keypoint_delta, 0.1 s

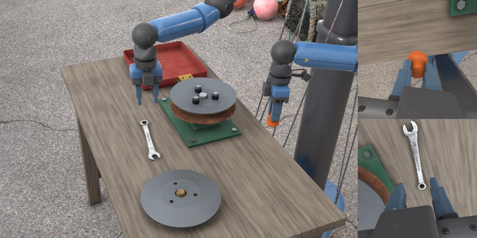R -97 821 1248, 0 100 0, -97 0 -23, 42. L 311 862 1224, 0 100 0, -4 0 100, 22. Base. Camera 994, 0 58 81, 100 -1 0

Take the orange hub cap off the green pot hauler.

R500524500 L500524500501500478499501521 B500500500
